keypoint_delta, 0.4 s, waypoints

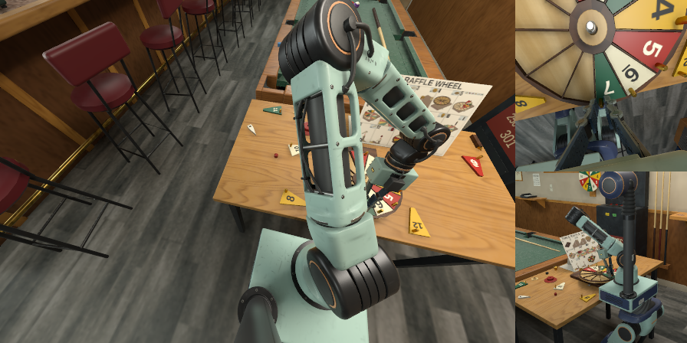R 365 569 206, -10 95 -29, 97 3 -23, 16. Base. Camera 660, 0 86 52, 100 0 0

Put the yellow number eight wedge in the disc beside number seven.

R500494500490500502510500498 B500500500
